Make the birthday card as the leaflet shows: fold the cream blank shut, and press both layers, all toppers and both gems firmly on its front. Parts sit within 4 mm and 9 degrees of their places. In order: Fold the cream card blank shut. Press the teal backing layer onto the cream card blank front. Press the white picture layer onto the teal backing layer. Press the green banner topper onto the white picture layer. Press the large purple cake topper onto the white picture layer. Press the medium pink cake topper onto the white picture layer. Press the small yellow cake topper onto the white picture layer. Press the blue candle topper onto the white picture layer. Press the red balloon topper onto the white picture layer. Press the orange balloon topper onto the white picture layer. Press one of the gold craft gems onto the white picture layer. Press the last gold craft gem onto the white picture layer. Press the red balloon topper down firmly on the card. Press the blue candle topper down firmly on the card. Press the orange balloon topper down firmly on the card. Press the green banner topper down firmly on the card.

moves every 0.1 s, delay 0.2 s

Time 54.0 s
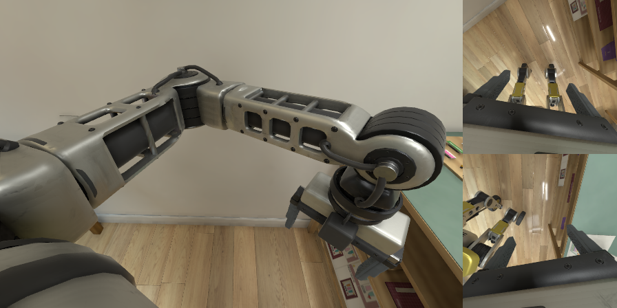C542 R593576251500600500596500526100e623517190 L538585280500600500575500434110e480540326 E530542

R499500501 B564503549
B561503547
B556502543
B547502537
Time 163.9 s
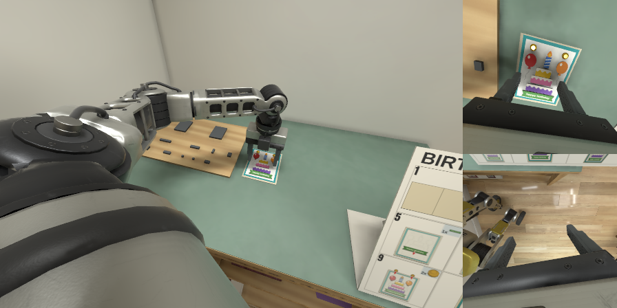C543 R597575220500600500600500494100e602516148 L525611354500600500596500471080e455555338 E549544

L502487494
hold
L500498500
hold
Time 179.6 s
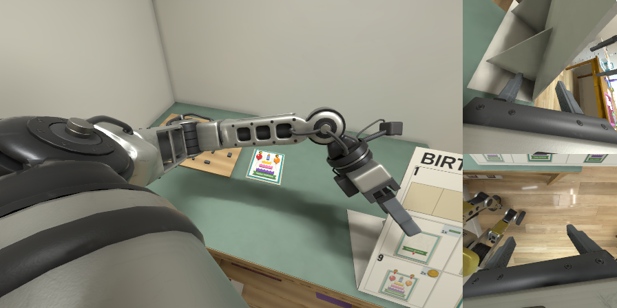C543 R597576220500600500600500494100e602516148 L577583287563556446474450417050e474571331 E549544

L499500500
hold
hold
hold
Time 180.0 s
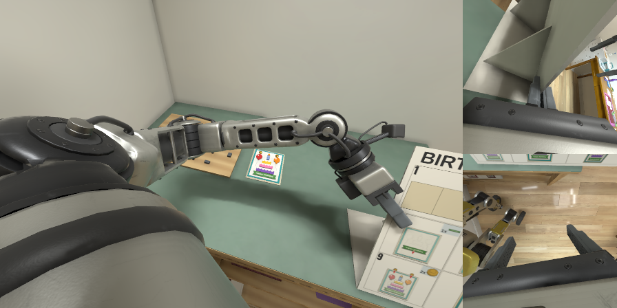C543 R597576220500600500600500494100e602516148 L577583287563556446474450418003e474571331 E549544

L494501503
L486501506
L476501509
L468501510
L460501513
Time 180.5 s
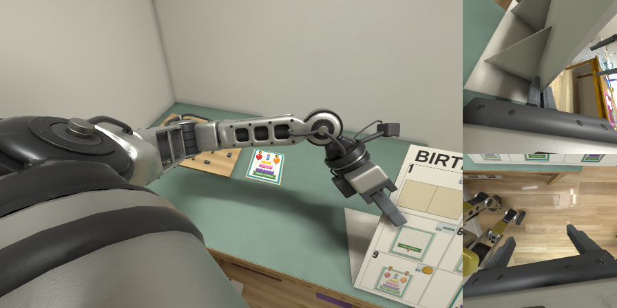C543 R597576220500600500600500494100e602516148 L571583289563556446474450417003e468570332 E549544

L453501515
L450501516
L450501516
L451501516
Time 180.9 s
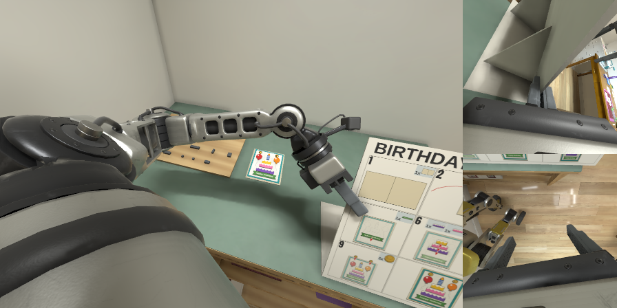C543 R597576220500600500600500494100e602516148 L555583294563556446474450417003e447565332 E549544

L451501516
L450501516
L451501516
L456502514
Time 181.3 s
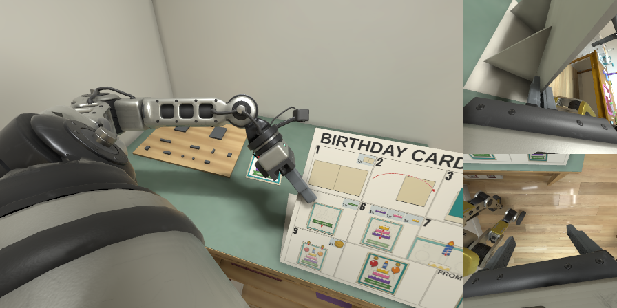C543 R597576220500600500600500494100e602516148 L534583301563555446473450418003e425547329 E549544

L464501512
L473501509
L481501507
L489501504
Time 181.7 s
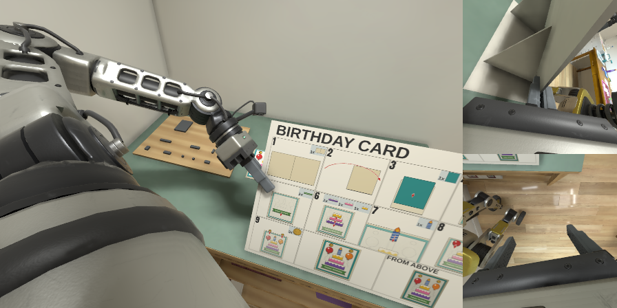C543 R597576220500600500600500494100e602516148 L517583306563555446473450418003e417521324 E549544

L496501502500500500540
L499501501500500500540
L500501500500500500533
hold
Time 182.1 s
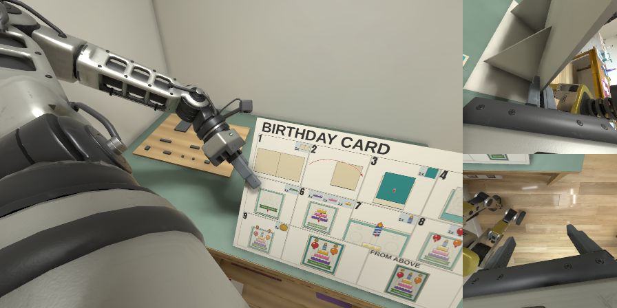C543 R597576220500600500600500494100e602516148 L514583307564555446473450418043e417518323 E549544

hold
hold
L499499501500500501520
L493494506
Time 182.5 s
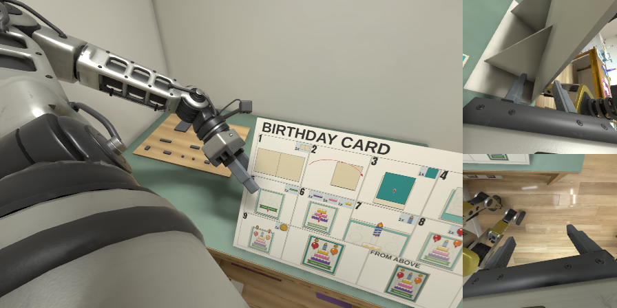C543 R597576220500600500600500494100e602516148 L514583307563555446473450418064e417518323 E549544

L486488512500500500530
L480481517
L477477519
L478475518
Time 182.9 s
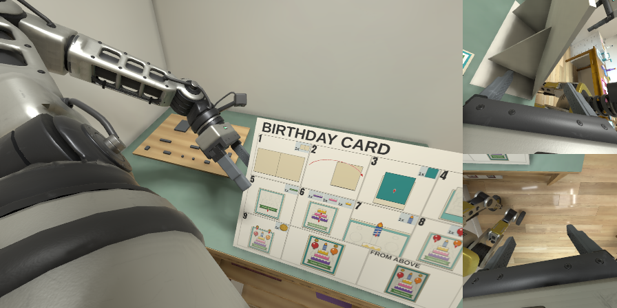C543 R597576220500600500600500494100e602516148 L507577313563556446474450417100e415512319 E549544

L482475516500500500500
L487480512
L491487508
L495494504
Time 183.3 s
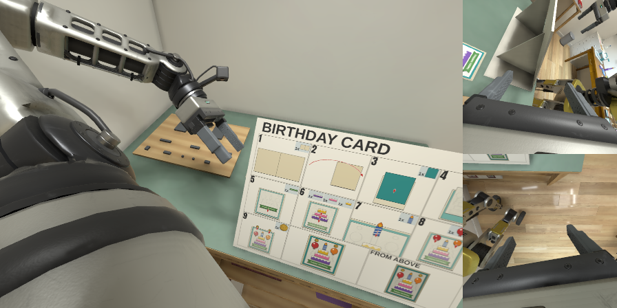C543 R597576220500600500600500494100e602516148 L500568319563556446474450417100e413504313 E549544

hold
hold
hold
hold
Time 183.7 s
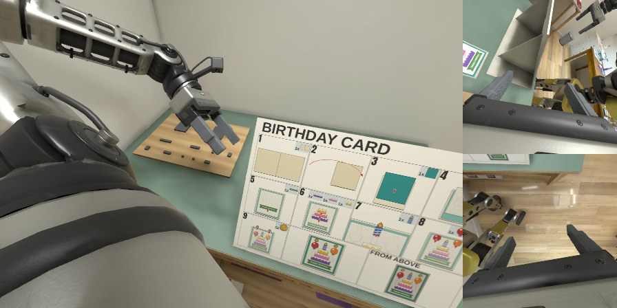C543 R597576220500600500600500494100e602516148 L499567320563556446474450417100e412503312 E549544

hold
hold
hold
hold
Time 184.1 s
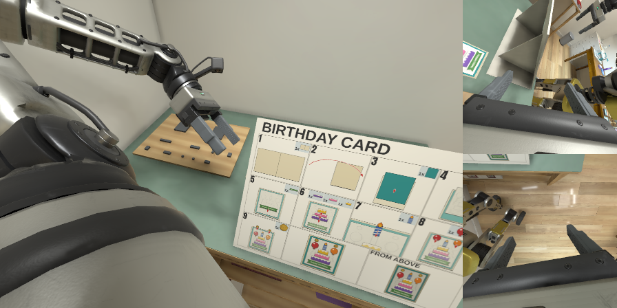C543 R597576220500600500600500494100e602516148 L499567320563556446474450417100e412503312 E549544

hold
hold
hold
hold
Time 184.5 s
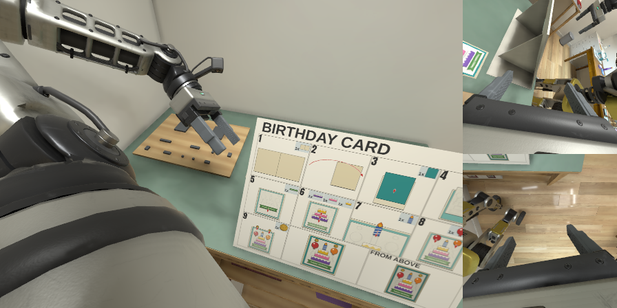C543 R597576220500600500600500494100e602516148 L499567320563556446474450417100e412503312 E549544

done
